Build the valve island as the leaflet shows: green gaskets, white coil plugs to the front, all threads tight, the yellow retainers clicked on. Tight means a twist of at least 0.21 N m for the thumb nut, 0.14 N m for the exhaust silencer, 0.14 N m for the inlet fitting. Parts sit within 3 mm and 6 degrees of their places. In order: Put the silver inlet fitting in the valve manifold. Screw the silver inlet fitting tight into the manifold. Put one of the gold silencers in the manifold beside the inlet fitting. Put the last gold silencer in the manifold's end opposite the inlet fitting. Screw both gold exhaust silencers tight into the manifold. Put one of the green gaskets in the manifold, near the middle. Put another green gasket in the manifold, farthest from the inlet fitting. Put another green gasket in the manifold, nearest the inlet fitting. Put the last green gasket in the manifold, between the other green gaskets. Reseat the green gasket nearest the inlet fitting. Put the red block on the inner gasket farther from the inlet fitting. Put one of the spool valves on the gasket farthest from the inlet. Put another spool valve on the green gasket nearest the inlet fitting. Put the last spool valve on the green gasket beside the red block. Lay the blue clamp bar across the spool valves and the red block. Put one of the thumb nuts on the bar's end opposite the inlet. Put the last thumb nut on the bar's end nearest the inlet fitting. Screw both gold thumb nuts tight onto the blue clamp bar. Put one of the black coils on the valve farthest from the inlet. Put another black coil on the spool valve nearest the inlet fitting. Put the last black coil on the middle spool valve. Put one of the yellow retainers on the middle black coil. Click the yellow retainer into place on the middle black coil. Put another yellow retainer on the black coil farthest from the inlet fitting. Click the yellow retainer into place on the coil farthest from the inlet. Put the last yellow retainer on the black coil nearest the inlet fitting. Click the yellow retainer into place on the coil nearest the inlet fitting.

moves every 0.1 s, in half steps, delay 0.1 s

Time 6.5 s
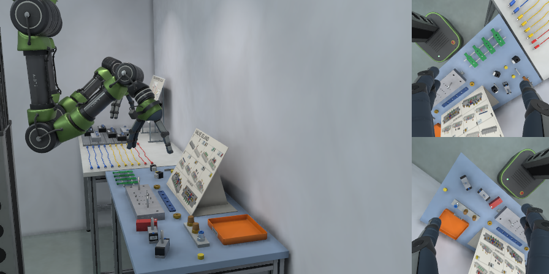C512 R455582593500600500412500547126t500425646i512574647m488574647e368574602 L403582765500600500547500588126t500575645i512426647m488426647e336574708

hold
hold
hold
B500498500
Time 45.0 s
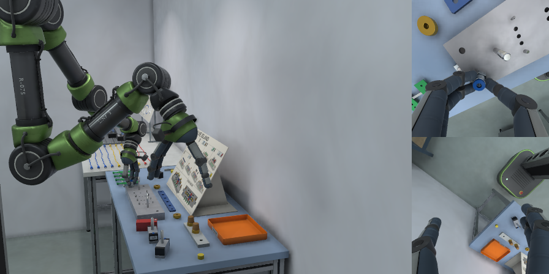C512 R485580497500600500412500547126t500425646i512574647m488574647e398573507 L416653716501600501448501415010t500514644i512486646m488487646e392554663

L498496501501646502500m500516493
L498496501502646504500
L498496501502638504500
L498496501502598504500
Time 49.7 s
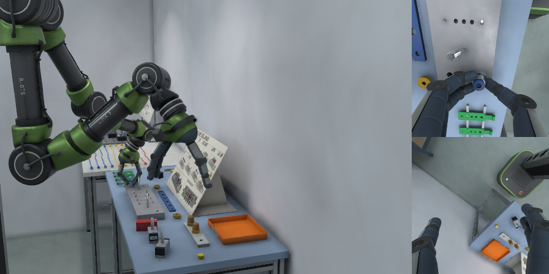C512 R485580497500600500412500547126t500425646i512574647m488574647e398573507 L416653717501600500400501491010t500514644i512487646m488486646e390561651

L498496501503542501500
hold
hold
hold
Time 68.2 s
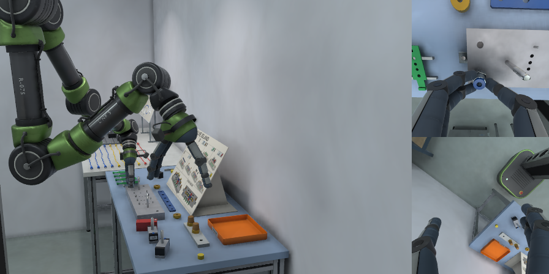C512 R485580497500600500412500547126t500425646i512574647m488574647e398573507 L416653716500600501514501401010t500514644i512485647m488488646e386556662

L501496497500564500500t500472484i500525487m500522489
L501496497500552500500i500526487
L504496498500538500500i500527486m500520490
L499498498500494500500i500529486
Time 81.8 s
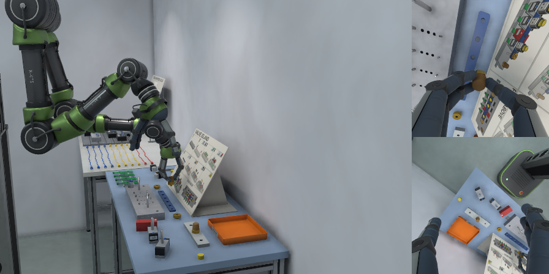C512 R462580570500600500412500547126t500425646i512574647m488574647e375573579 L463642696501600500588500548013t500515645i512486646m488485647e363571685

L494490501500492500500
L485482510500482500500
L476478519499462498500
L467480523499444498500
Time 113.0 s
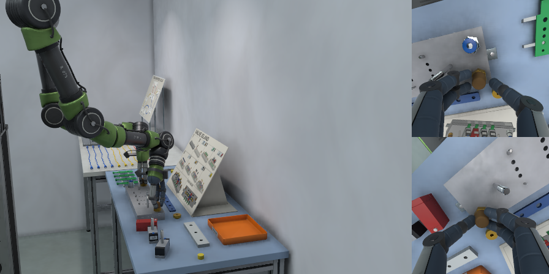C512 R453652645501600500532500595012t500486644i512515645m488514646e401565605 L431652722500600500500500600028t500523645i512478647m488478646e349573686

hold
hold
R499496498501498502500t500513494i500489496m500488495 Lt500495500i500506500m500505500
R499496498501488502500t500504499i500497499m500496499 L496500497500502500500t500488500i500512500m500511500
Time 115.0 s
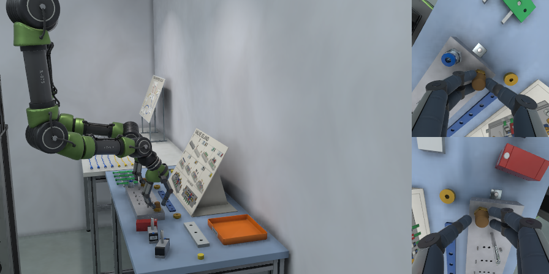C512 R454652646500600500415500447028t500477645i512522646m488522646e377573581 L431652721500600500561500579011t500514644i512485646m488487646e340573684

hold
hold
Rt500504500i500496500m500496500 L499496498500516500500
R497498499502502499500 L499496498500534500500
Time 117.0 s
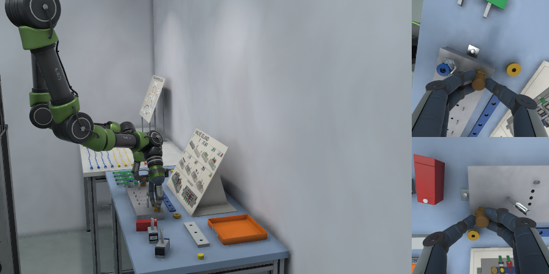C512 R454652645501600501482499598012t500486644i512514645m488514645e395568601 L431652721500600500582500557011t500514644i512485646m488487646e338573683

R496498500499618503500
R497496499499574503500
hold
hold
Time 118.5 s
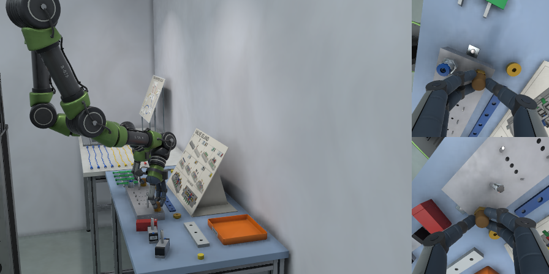C512 R453652645500600500534500594012t500486644i512514645m488514645e401565605 L431652721500600500582500557011t500514644i512485646m488487646e338573683

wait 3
Rt500514494i500488496m500489496 Lt500479489i500519492m500517492
R499496498500490500500t500505498i500496499m500496499 L500496500t500492497i500507498m500506498
R500496500500452500500t500499500i500501500m500501500 L500496500502498499500t500501500i500499500m500499500
R500496500499408498500t500498500i500502500m500502500 L500496500502492499500t500502500i500498500m500498500
R500496500499378498500t500497500i500503500m500504500 L497498499500462500500t500503500i500497500m500498500
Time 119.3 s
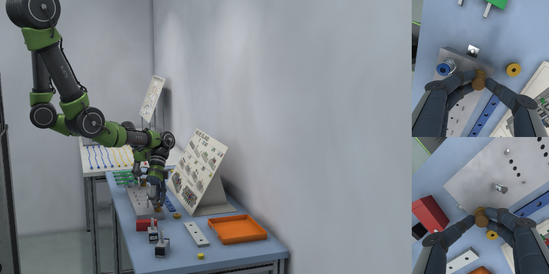C512 R454652645500600501511499599016t500483644i512516646m488515646e399566604 L431652721500600500581500558015t500516645i512483647m488484647e338573683

R499498498499366498500t500497500i500503500m500504500 L497498499500430500500t500504500i500497500m500497500
R501500497499364498500 L497500499500406500500t500506500i500495499m500494499
R501500497499364498500 L498498501502398499500t500505501m500495500
R499500498499364498500t500498500i500502500m500502500 L498498501502396499500i500498500
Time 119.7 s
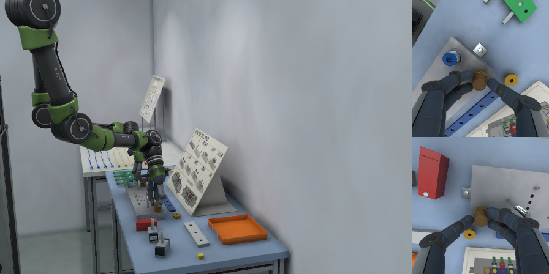C512 R454652645500600500435499576022t500480644i512519646m488519646e389570596 L431652721500600500545500589025t500521645i512479646m488480646e342573685

R500498500501364497500i500503500m500502500 L497498499500400500500
R498500501502364499500t500498501m500503501 L497498499500430500500t500501500
R498500501502366499500t500498501
R497500499502376499500 L497498499501490502500
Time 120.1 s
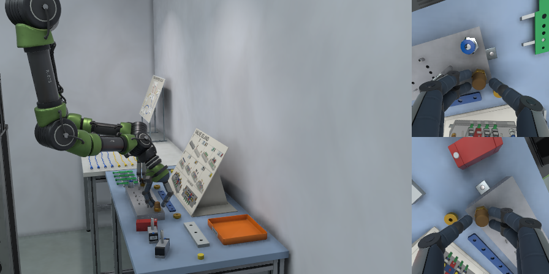C512 R454652646499600499400499505027t500478645i512522646m488522646e381572586 L430652722501600500501500600028t500523645i512478647m488478646e348573686

R497498499504386498500
R498498501504408498500
R500498500504442498500
hold
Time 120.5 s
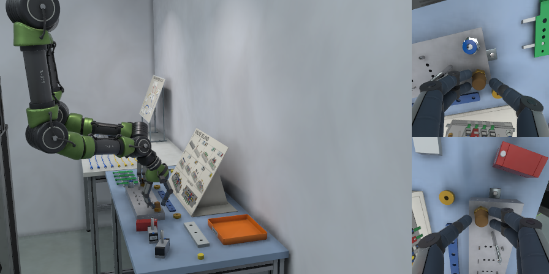C512 R454651646500600500414500449028t500477645i512522646m488522647e377573581 L430652722500600500500500600028t500523645i512478647m488478646e349573686

hold
Li500499500
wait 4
R499500498 L497500499
hold
hold
R498500501
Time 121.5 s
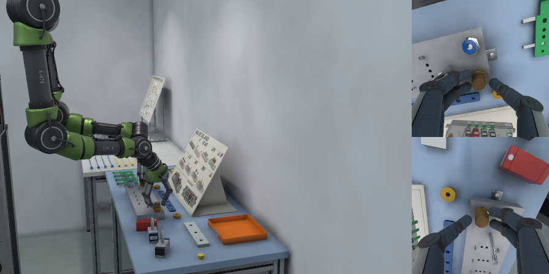C512 R454652646500600500415500447028t500477645i512522646m488522647e377573581 L430652722500600500500500600028t500523645i512478647m488478646e349573686

hold
Rt500502500i500499500m500497500 Lt500498500i500502500m500502500
Rt500505500i500496500m500495500 Lt500490500i500511500m500511500
R497498499499502498500m500495500 Lt500491500i500509500m500508500
Rt500505500i500496500m500495500 L497498499500502500500t500494498i500506498m500505498
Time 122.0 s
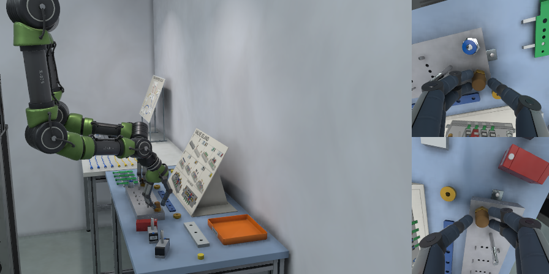C512 R454652646500600500415500447021t500481645i512519646m488518647e377573581 L430652722500600500500500600016t500517645i512484647m488484647e349573686

Rt500504500i500496500m500495500 Lt500486493i500512495m500511495
R500498500500502500500i500496500 Lt500476486i500520490m500520490
R500500500500504500500t500501500i500499501m500499500 L500498500500504500500t500473485i500522490m500522490
R499500498500530500500t500507497i500496499m500494498 L499496498500512500500m500522490
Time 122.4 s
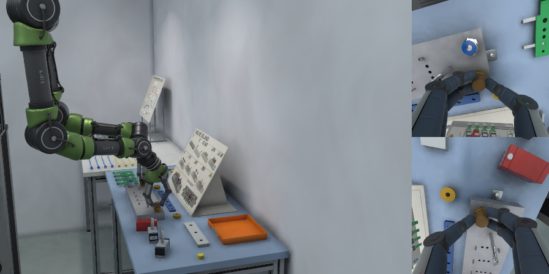C512 R454652646500600500415500448016t500484646i512517647m488516647e377573581 L430652722500600500502500600011t500514643i512486646m488485645e348573686

R498500496500560500500t500515494i500490496m500487495 L499496498502524499500m500522490
R498500496500590500500t500516493i500488495m500486494 L499496498501534497500
R498498496500612500500m500487495 L499496498501544497500
R498498496500628500500t500510496i500493498m500491497 L500496500500550500500
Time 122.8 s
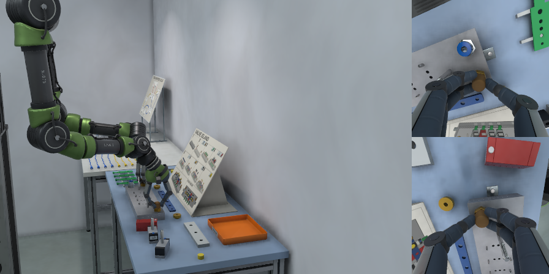C512 R454652646499600500400499491012t500485645i512515646m488514646e379573584 L430652722500600500519500598011t500514643i512486646m488486645e345573685

R498498496499636498500t500512496m500490497 L500496500500552500500
R496498497499638498500t500513495i500492497m500489496 L501496497502554499500
R496498497499638498500i500491497 L501496497501554497500
R496498497500638500500 L501496497501550497500
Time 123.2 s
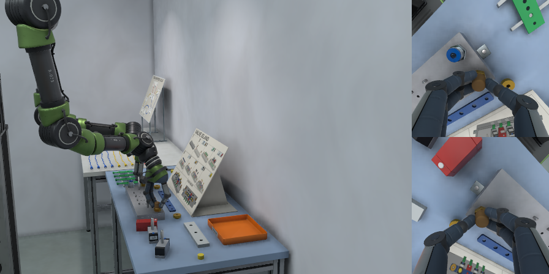C512 R454652645501600501425500566013t500485645i512515646m488515647e387571593 L430652722500600500550500587011t500514643i512486646m488486645e341573684

R496498497501638502500t500512495i500492497 L500496500501532497500
R495498498499638503500
R495498498499638503500
R496498500499626503500 L499496498500500500500
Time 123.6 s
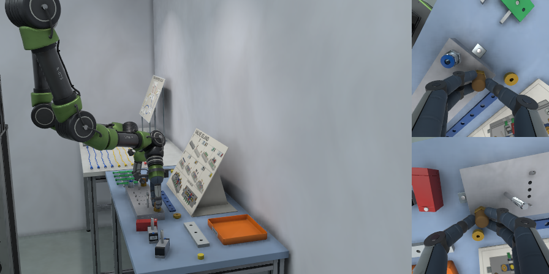C512 R454652645501600500498500600013t500485645i512515646m488515647e397567603 L430652722501600500562500579011t500514643i512486646m488486645e339573684

R496498500499584503500
R497498499
hold
Rt500509497i500494498m500492497
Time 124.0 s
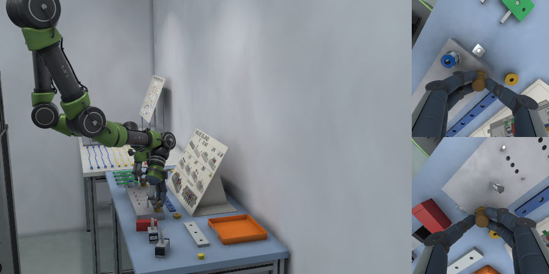C512 R453652645501600499534501594013t500485645i512515646m488515647e401565605 L430652722500600500561500579011t500514643i512486646m488486645e339573684

Rt500507497i500495498m500493497
hold
hold
Rt500509497i500494498m500492497 L499494498
Rt500510497i500493498m500491497
Rt500510496
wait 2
Rt500506498i500496498m500494498 L501492497502520499500
R497498499502490499500t500501500i500499500m500499500 L501492497502538499500
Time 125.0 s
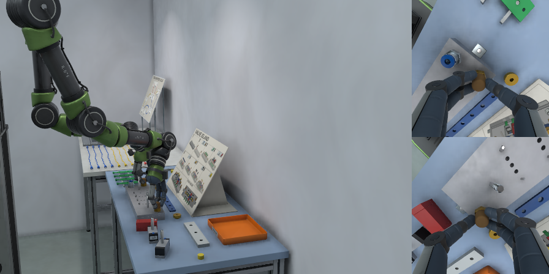C512 R453652645500600499534500594013t500485645i512515646m488515646e401565605 L430652722500600500562500579011t500514643i512486646m488486645e339573684

R499498498502452499500t500499500i500501500m500501500 L501492497502552499500
R499498498502408499500t500498500i500503500m500503500 L501492497502552499500
R501498497500378500500t500497500i500504500m500504500 L501492497501538497500
R501500497499366498500t500495500i500506500m500506500
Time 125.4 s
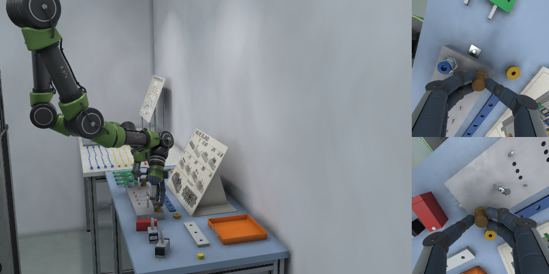C512 R454652645500600501501499600018t500482645i512517646m488516647e396567602 L431652721500600500581500558011t500514643i512486646m488486645e337573683

R501500497499364498500t500494500i500504500m500505500
R499500498499362498500t500496500 L501492497500500500500
R499498498499364498500
R499498498499364498500
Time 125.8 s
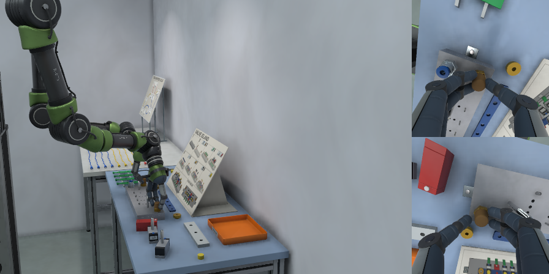C512 R454652645499600500428499569028t500477646i512521646m488522647e387571593 L431652721500600500584500554011t500514643i512486646m488486645e337573683

R500498500501364497500
R497500499502366499500
R497500499504376498500
R497500499504386498500
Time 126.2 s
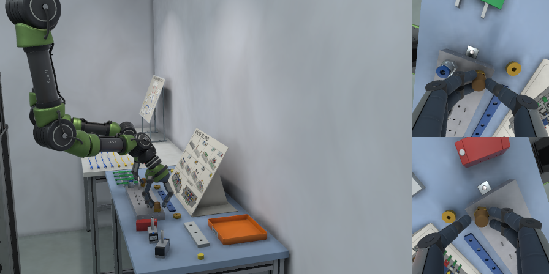C512 R454652646499600499400499495028t500476646i512522646m488522647e379573584 L431652721500600500584500554011t500514643i512486646m488486645e338573683

R500500500504408498500
R502498499504442498500
hold
hold
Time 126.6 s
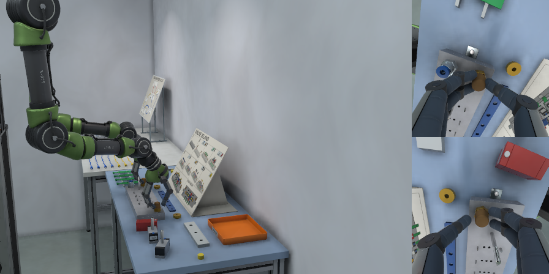C512 R454652646500600500415500448028t500476646i512522646m488522647e377573581 L431652721500600500584500554011t500514643i512486646m488486645e338573683

hold
hold
L499498498500500500500
hold
hold
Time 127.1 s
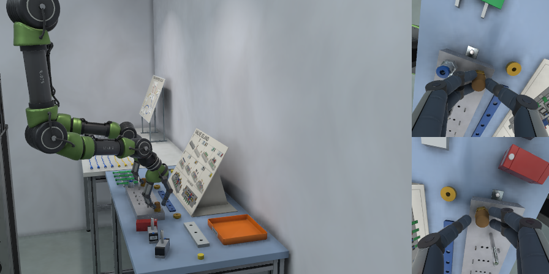C512 R454652646500600500415500447028t500476646i512522646m488522647e377573581 L431652721500600500584500554011t500514643i512486646m488486645e338573683

Lt500476487i500522489
L499498498
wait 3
Rt500504500i500498500m500497500 L499496498t500480490i500518492m500518492
R497498499499502498500t500505500i500496500m500495500 L499492498t500492497i500507498m500507498
Rt500505500 L499492498502498499500t500501500i500499500m500499500
R497498499500502500500t500505500i500496500m500495500 L499494498500490500500t500502500i500498500m500498500
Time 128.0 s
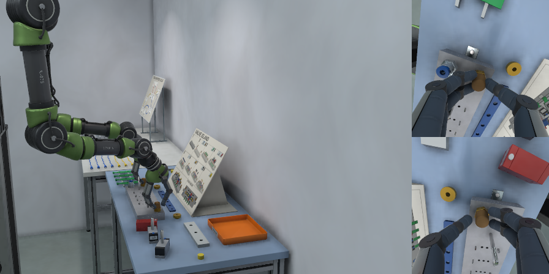C512 R454652646500600500415500447022t500480646i512519646m488519647e377573581 L431652721500600500584500554013t500515644i512485646m488485646e338573683

R499498498500502500500t500505500i500496500m500495500 L498496496500462500500t500503499i500498499m500498499
R499500498500506500500i500496500 L496498497500430500500t500504500i500498499m500498499
R499500498500532500500t500503499i500499500m500497499 L497500499500414500500t500503500
R499500498500564500500t500511495i500493497m500491496 L496500502502410499500
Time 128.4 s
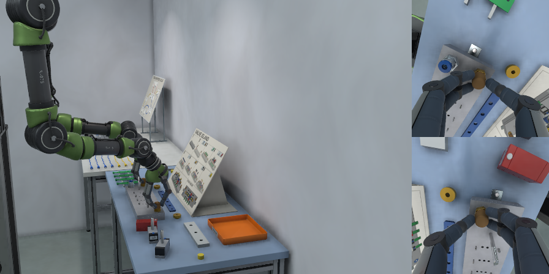C512 R454652646500600500414500449015t500484646i512516647m488516647e377573581 L431651721500600500568500574019t500518643i512482646m488482645e340573684

R498500496500594500500t500515493i500490496m500488495 L498498501500410500500t500502501i500497501m500498501
R500500496500614500500t500510496i500494498m500493497 L496498500500404500500t500503502m500497501
R498498496500628500500t500510496i500494498m500493497 L498498501500412500500i500497501
R498498496499636498500t500512495i500492498m500491497 L496498500501440502500t500502501
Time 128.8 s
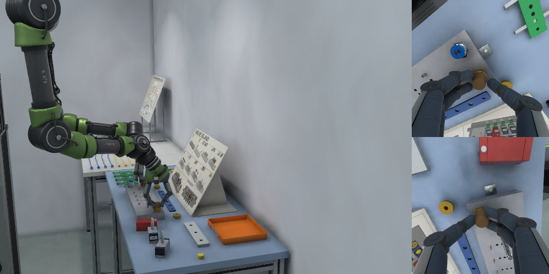C512 R454652646499600500400499503013t500485645i512515646m488515646e381572586 L430651722501600499519500598025t500521645i512479646m488480646e346573686

R498498496499638498500t500514494i500491497m500489496 Lt500502500
R496498497499638498500t500515493i500490496m500488495
R496498497500638500500 L499498498500500500500t500501500
R496498497500638500500
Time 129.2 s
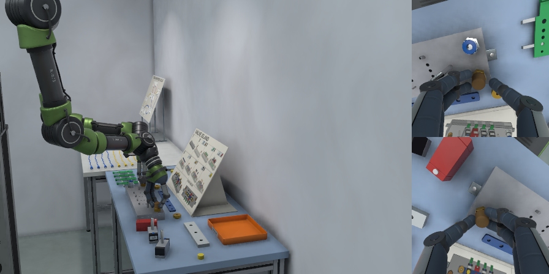C512 R454652645501600501434500575012t500485645i512515646m488515646e390570596 L430651722500600500500500600028t500523645i512478647m488479646e348573686

R496498497501638502500t500516493i500489496m500488495
R496498500499638503500m500487495
R496498500499620503500
R497498499499578503500
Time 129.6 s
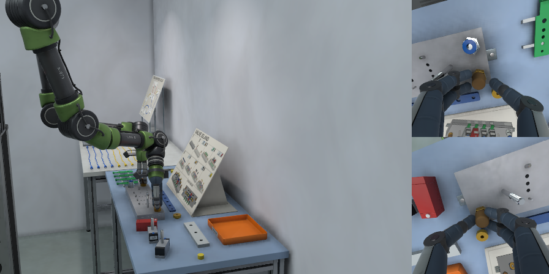C512 R454652645501600500511500599012t500486644i512515646m488515646e400566604 L430651722500600500500500600028t500523645i512478647m488479646e348573686

hold
Rt500512495i500491497m500490496
Rt500510496i500492497m500491497
hold
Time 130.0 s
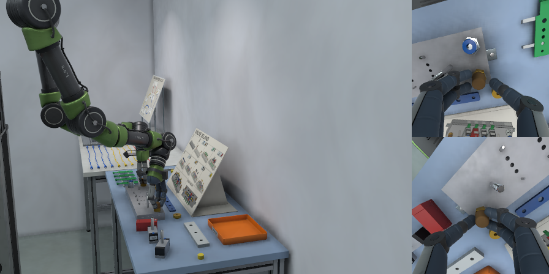C512 R453652645500600500535500594012t500486644i512515646m488515646e401565605 L430651722500600500500500600028t500523645i512478647m488479646e348573686

Rt500511496
hold
L499500498
hold
L499500498
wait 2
R497498499500498500500t500507497i500495498m500495498 Lt500494500i500507500m500506500
R497498499500490500500t500501500i500499500m500499500 L497500499500502500500t500488500i500511500m500511500
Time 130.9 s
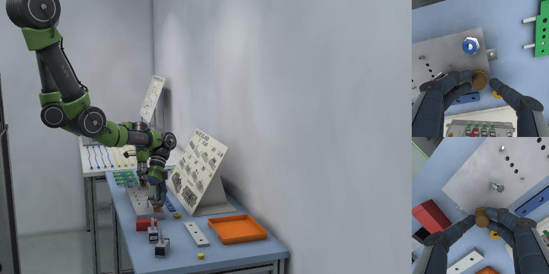C512 R453652645500600500534500594013t500485645i512515646m488515646e401565605 L430652722500600500500500600026t500522645i512479647m488479646e349573686

R499498498500452500500t500499500i500501500m500501500 Lt500493500i500505500m500505500
R500498500500408500500t500498500i500502500m500503500 L497500499500502500500t500493497i500506497m500505498
R500498500500376500500t500497500i500504500m500504500 L498500501500502500500t500485492i500513494m500511495
R499498498499366498500t500495500i500505500m500505500 L498500501500504500500t500476486i500521490m500519491
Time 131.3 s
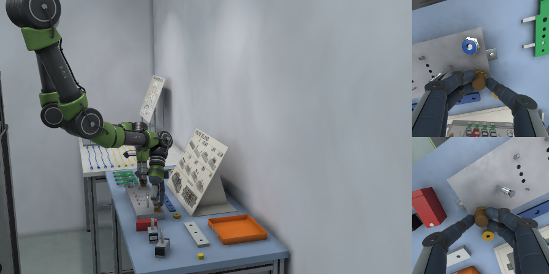C512 R454652645500600500491500600018t500482645i512518646m488517646e397567603 L430652722500600500502500600013t500515644i512484646m488485646e348573686

R501498497499364498500t500494500i500504500m500504500 L499498498500518500500t500476487i500521491m500520491
R501498497499364498500t500496500m500503500 L499496498502534499500t500476487i500523490m500521491
R500500500501364497500 L499496498502546499500t500476487m500521491
R498500501501364497500 L499496498502552499500t500475486i500523489
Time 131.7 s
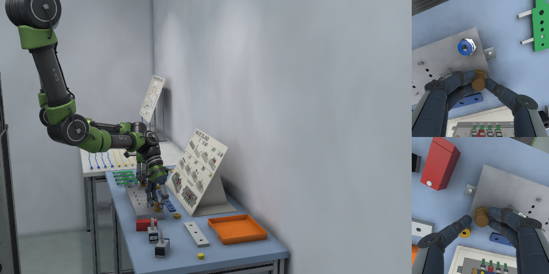C512 R454652645499600500421500562027t500477645i512521646m488521646e387571593 L430652722500600500518500598011t500514643i512485646m488486645e346573686

R498500501502364499500m500501500 L499496498500554500500m500521490
R498498501502366499500 L500496500500554500500
R498498501502376499500 L499496498502550499500
R498498501504386498500 L499496498501546497500
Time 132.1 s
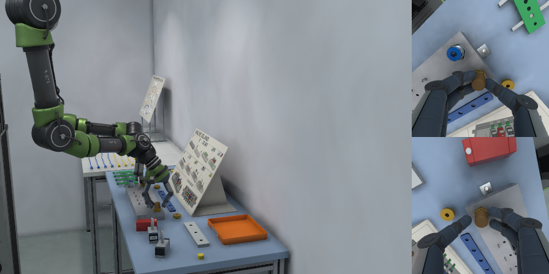C512 R454652646499600499401499486028t500477645i512522646m488522646e379573584 L431652722499600500548501588011t500514643i512485646m488486645e342573685

R500498500504408498500 L500496500501536497500
R500498500503442496500 L500496500501522497500
L500496500502510499500
hold
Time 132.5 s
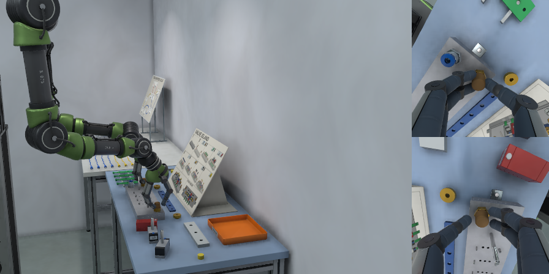C512 R454652646500600499415500447028t500477645i512522646m488522646e377573581 L431652721500600500561500579011t500514643i512485646m488486645e340573684

hold
hold
Rt500504500i500496500m500496500 L500496500500518500500
R500498500501502502500 L499496498500536500500
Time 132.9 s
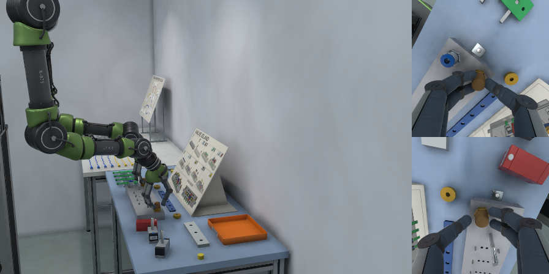C512 R454652646501600500415500447027t500478645i512521646m488522646e377573581 L431652721500600500563500577011t500514643i512485646m488486645e340573684

Rt500504500m500496500 L499496498500548500500
Rt500504500i500496500m500496500 L500496500501548497500
R497500499500502500500t500504500m500496500 L500496500501534497500
R497500499500508500500t500504500i500500501m500496500 L498496501501518497500
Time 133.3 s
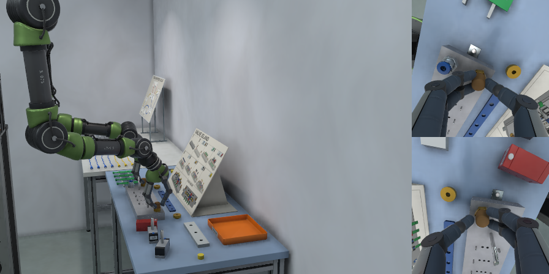C512 R454652646500600500415500447017t500483645i512517646m488517646e377573581 L431652721500600500582500558011t500514643i512485646m488486645e338573683

R498500496500536500500t500502499i500499499m500498499
R499500498500568500500t500510495i500492497m500492497
R498500496500596500500t500514494i500489496m500489496
R498498496500616500500t500511495i500492497m500491497
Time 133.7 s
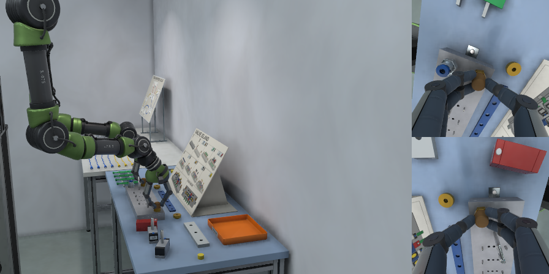C512 R454652646499600500403499477013t500485644i512515645m488515646e379573583 L431652721500600500583500555011t500514643i512485646m488486645e338573683

R498498496500628500500t500514494i500490497m500489496
R498498496499636498500t500516492i500489496m500488495 Lt500476487i500524489m500522490
R498498496497638499500t500518491i500487495m500486494
R498498496497638499500t500520490i500486494m500485493
